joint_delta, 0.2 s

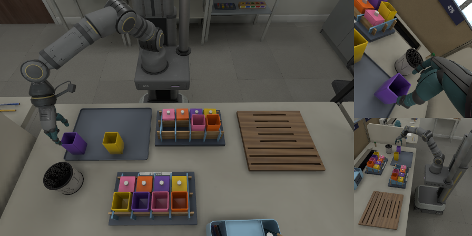R joints 17 36 -31 72 51 55 -62, 548 -272 135, -1 0 -100, 100 2 -1, 41, tips 13 3 104, 12 76 105, 6 37 62. Torso joints 401. Base. Camera 856 127 694, -55 -1 -83, 0 100 -1

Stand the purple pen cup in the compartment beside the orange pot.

R500501501503501496498500t500500500i501501500m500500499 B500500500
